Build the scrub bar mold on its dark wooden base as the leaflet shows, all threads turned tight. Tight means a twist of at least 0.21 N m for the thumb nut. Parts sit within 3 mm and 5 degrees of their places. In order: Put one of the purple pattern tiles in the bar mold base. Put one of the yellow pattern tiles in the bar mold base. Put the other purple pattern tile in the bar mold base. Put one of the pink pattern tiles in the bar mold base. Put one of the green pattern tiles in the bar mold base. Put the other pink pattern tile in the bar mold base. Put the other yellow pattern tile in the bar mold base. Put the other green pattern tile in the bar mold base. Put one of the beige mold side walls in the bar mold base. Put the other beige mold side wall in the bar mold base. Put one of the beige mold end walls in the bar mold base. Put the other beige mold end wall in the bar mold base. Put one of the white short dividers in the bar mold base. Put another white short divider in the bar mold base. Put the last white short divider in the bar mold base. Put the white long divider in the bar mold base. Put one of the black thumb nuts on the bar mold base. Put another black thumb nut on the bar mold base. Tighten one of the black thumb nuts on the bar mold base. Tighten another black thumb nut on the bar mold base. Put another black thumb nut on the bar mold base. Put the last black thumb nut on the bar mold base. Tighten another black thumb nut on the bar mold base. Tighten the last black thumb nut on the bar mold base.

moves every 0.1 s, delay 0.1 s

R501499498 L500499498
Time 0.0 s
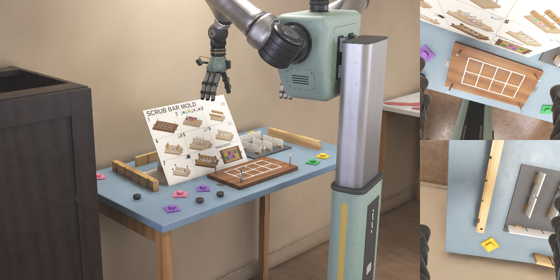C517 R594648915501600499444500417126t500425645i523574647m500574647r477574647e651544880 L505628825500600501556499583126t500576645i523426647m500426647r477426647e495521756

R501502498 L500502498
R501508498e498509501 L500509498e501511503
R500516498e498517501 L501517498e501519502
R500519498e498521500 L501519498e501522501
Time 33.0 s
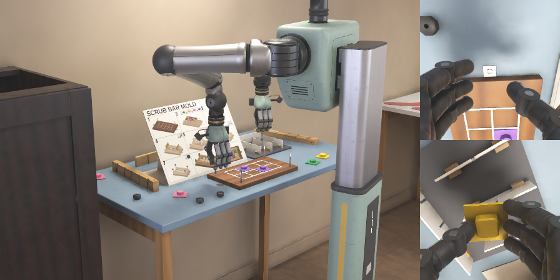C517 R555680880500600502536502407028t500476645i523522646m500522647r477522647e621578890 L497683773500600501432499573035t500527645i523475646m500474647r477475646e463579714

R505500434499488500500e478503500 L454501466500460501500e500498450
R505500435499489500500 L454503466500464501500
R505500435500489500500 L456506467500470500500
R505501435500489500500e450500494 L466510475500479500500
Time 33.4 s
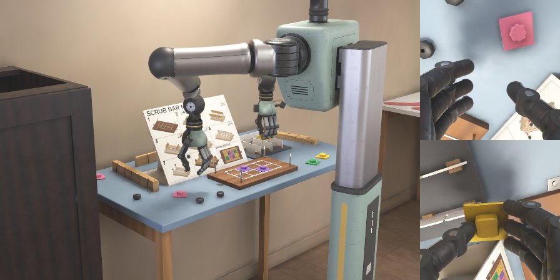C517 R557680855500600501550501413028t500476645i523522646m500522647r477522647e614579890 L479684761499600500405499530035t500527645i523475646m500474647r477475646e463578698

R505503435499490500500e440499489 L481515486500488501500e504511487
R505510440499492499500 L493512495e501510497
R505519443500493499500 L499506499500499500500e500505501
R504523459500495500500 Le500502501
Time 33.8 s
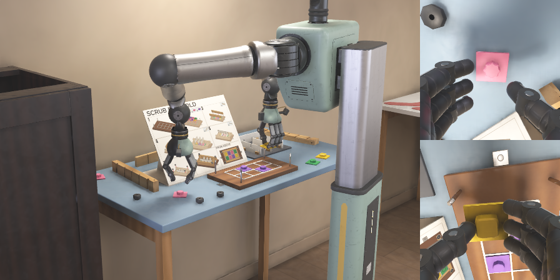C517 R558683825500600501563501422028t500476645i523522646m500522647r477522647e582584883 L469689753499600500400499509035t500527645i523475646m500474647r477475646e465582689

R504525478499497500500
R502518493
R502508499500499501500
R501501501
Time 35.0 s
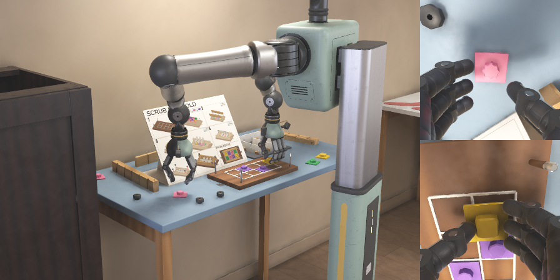C517 R558692816500600501566501425028t500476645i523522647m500522647r477522647e577591880 L469689753500600500400500509035t500527645i523475646m500474647r477475646e465582689

R505506498499501500500 L502513501500499501500
R508512495 L504525502500498501500
R506511496 L503528502
R502506498 L502524501
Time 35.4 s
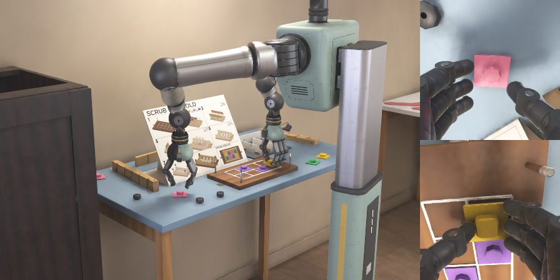C517 R560695816500600500566500425028t500476645i523522647m500522647r477522647e579594880 L469695754499600500400499507035t500527645i523475646m500474647r477475646e465586691

R501503500 L501513499
R501502500 L501504499
hold
hold
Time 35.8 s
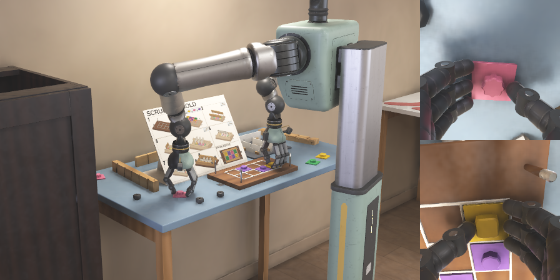C517 R560697815500600500566500425028t500476645i523522646m500522647r477522647e579595880 L469701754498600500400498507035t500527645i523475646m500474647r477475646e465589692

Rt500529487i500485495m500485495r500485495 Lt500496500i500503500m500503500r500503500
Rt500517493i500492497m500492497r500492497 Lt500495500i500504500m500505500r500505500
Rt500503499i500501499m500501499r500501499 Lt500495500i500505500
Rt500497500i500504500m500504500r500504500 Lt500495500i500505500m500505500r500505500
Rr500504500 Lt500499500i500505500m500505500r500505500
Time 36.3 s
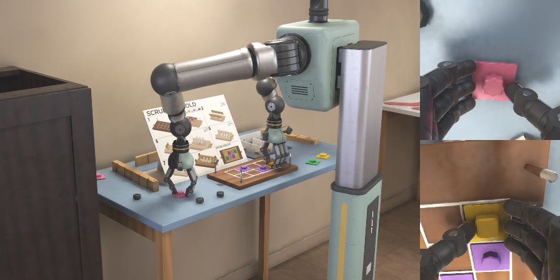C517 R560697815500600500566500425029t500476644i523523646m500523646r477523646e579595880 L470701754498600500400498507030t500525645i523477647m500477647r477478647e465589692

Rt500496501i500504501m500504501 Lt500492497i500503499m500503499r500503499
Ri500501500 Lt500480492i500508497m500508497r500508497
Rt500499500 Lt500470486i500514495m500514495r500514495
R501492500m500501500 L502494499t500468485i500515495m500515495r500516495
R501479500m500499500 L502481499500501500500t500467484i500516494m500516494r500517494
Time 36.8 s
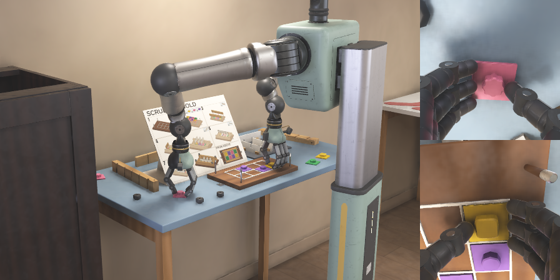C517 R561697815500600500566500425035t500473645i523525646m500526647r477526646e579595880 L470701754499600500400499507028t500524645i523478646m500478646r477479647e465589692

R501465509 L508465503500502500500
R503454523r500499500e520456515 L521453506500504500500i500517494m500517494e498475502
R505457540e541447521 L536453512500506500500
R506469554500500499500 L549465517499507500500
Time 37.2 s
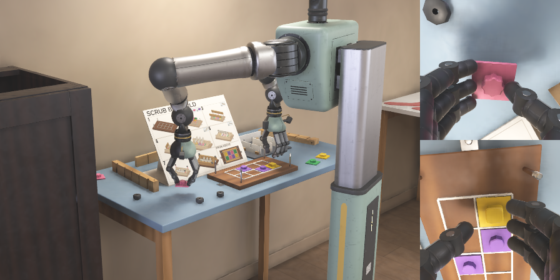C517 R561683820499600500566501425035t500473645i523525646m500526647r477526646e583584884 L473689755499600501401499510028t500524645i523478647m500478647r477478647e464583691

R506482563 L557478520499508500500e495485543
R505492566 L560489522499508500500e496490553
R504497558 L562496522500508500500e500491565
R504499543 L563500520500509500500e506494571
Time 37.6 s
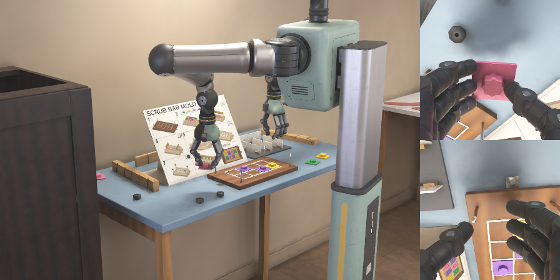C517 R563674845500600500566500425034t500473645i523525646m500525647r477525646e612572890 L496678763499600500402499521028t500524645i523478647m500478647r477478647e463576707

R502499525 L560500519500509500500e512500571
R501500509 L562503520500508499500e520503574
R500499500 L560508519500507499500e527502574
L557515518500506500500e533511567
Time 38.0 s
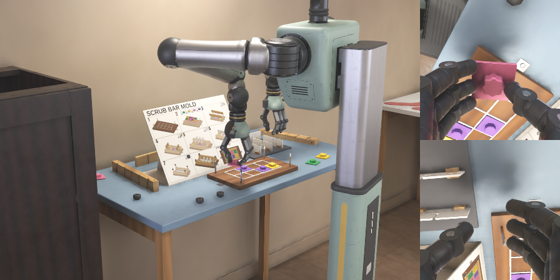C517 R564674858500600500566500425034t500473645i523525646m500525647r477525646e622572890 L527679773499600500406499535028t500524645i523478647m500478647r477478647e473575746

L545520515500505500500e529521548
L529523509500504499500e520525526
R500499498 L512519502e507517508
L503509498
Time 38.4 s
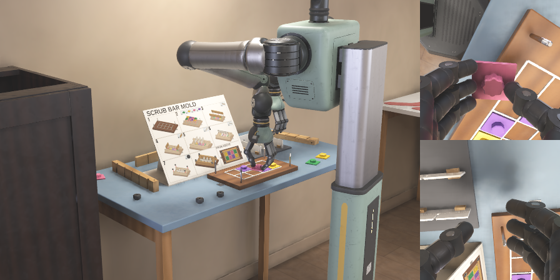C517 R565674858500600500566500425034t500473645i523525646m500525647r477525646e622572890 L544688779499600499409499541028t500524645i523478647m500478647r477478647e482584760

hold
hold
hold
hold
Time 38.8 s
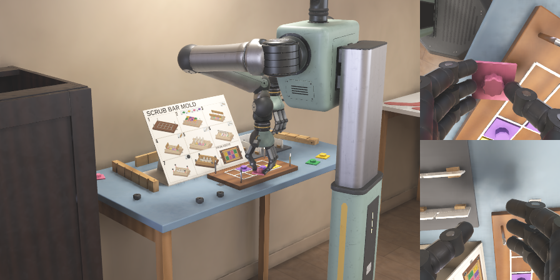C517 R564674858500600500566500425034t500473645i523525646m500525647r477525646e622572890 L544689779499600500409499541028t500524645i523478647m500478647r477478647e482584760

B500500499
B502502491
B506506477
B511511462
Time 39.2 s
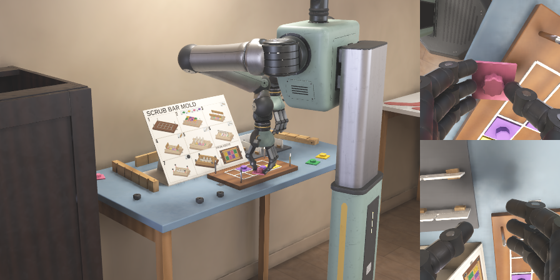C517 R566674859500600500564500424034t500473645i523525646m500525647r477525646e625572889 L544689780499600500410499543028t500524645i523478647m500478647r477478647e481584764

B516514448
B519516438
B520517432
B520518430
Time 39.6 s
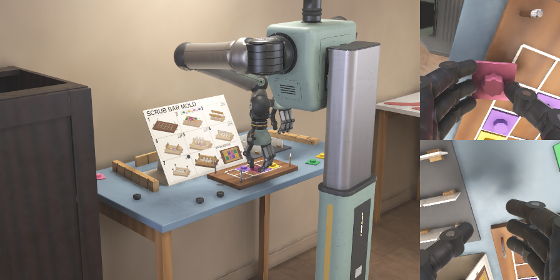C517 R573674861500600500554500416034t500473645i523525646m500525647r477525646e635572884 L541689786499600500416499555028t500524645i523478647m500478647r477478647e477584777

B520517434
B518515439
B514512451
B510509464
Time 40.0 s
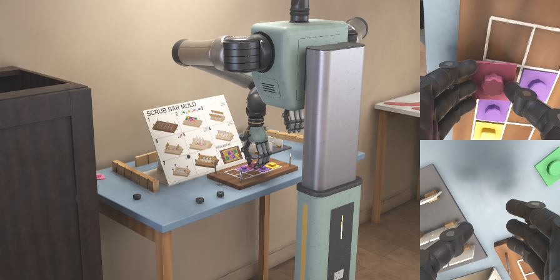C517 R586674863500600500536500407034t500473645i523525646m500525647r477525646e651572873 L539689795499600500429499570028t500524645i523478647m500478647r477478647e475584799

B506505481
hold
hold
hold
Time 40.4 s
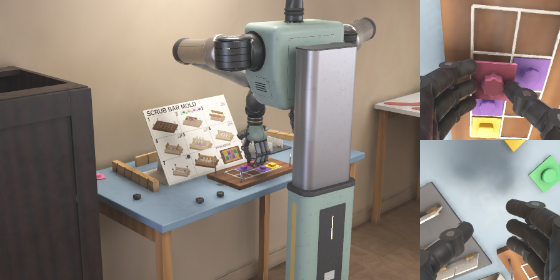C517 R590674863500600500529500404034t500473645i523525646m500525647r477525646e656572868 L539689799499600500434499575028t500524645i523478647m500478647r477478647e476584807

hold
hold
L499505500
L499510500
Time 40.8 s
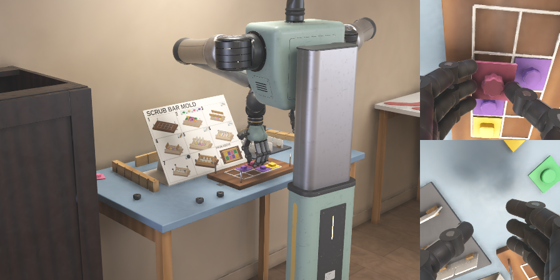C517 R590674863500600500529500404034t500473645i523525646m500525647r477525646e656572868 L539689799499600500434499575028t500524645i523478647m500478647r477478647e476584807

L499507499
L500502499501501500500
hold
hold
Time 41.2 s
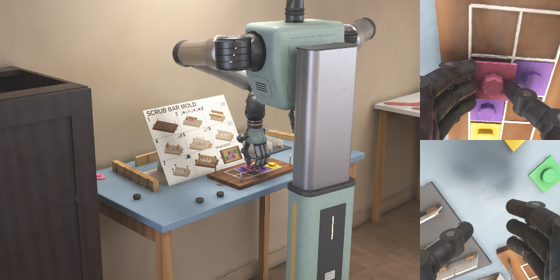C517 R590674863500600500529500404034t500473645i523525646m500525647r477525646e656572868 L539692799499600501434499575028t500524645i523478647m500478647r477478647e476586807

L501506499500500499500
L502512499
L502510498
L501506498
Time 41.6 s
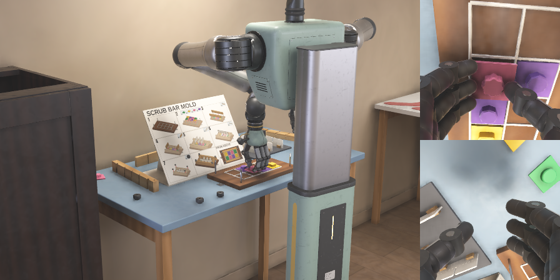C517 R590674863500600500529500404034t500473645i523525646m500525647r477525646e656572868 L539695799500600501434499575028t500524645i523478647m500478647r477478647e476589806

L500503499
L500502499500499500500
hold
hold
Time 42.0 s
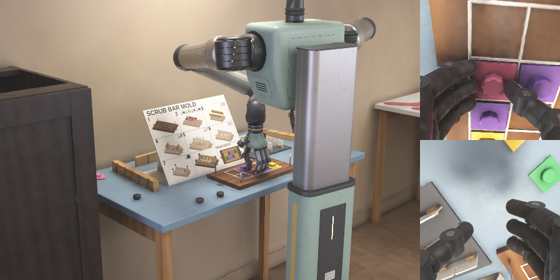C517 R590674863500600500529500404034t500473645i523525646m500525647r477525646e656572868 L540697799500600501434499575028t500524645i523478647m500478647r477478647e476590806

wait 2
Lt500470486i500515495m500515495r500515495
Lt500482493i500508497m500508497r500508497
Lt500497498i500499499m500499499r500499499
Lt500503500i500496500m500496500r500496500
Lt500504500r500496500
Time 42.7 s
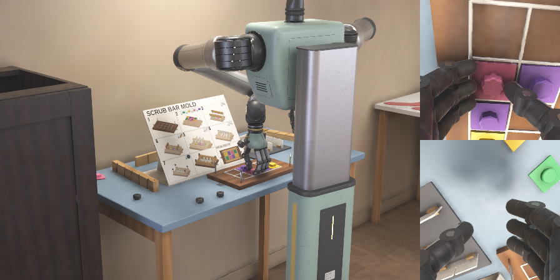C517 R590674863500600500529500404034t500473645i523525646m500525647r477525646e656572868 L540697799500600500434500575029t500524645i523477646m500478646r477478647e476590806

hold
L499493498t500504500r500499500
L499481498t500503501
L492466497500498500500t500501500
